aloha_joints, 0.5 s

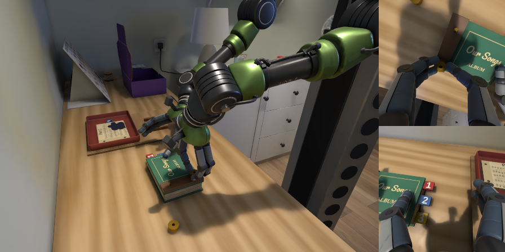R joints -20 9 47 82 -45 -1, 548 41 52, 75 36 -56, 48 -87 9, 120, tips 0 -69 146, 12 68 147, -12 68 147. L joints 5 -3 81 35 -65 105, 455 207 60, -4 7 -100, 52 -85 -8, 13, tips 0 15 145, 12 -14 146, -12 -15 145. Torso joints 830. Base. Camera 543 636 423, -15 -87 -47, -99 16 2
[0.086, -0.046, 1.409, 0.607, -1.128, 1.833, 0.10, 0.000, 0.015, 0.145, 0.012, -0.014, 0.146, -0.012, -0.015, 0.145, -0.345, 0.156, 0.815, 1.427, -0.782, -0.025, 0.95, 0.000, -0.069, 0.146, 0.012, 0.068, 0.147, -0.012, 0.068, 0.147, 0.830, 0.000, 0.000, 0.000]

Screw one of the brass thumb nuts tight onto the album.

[0.070, 0.125, 1.207, 0.451, -1.772, 0.799, 0.00, 0.000, -0.002, 0.137, 0.012, -0.001, 0.141, -0.012, -0.003, 0.141, -0.363, 0.160, 0.795, 1.395, -0.734, -0.023, 0.83, 0.000, -0.065, 0.147, 0.012, 0.068, 0.146, -0.012, 0.068, 0.146, 0.829, 0.000, 0.000, 0.000]
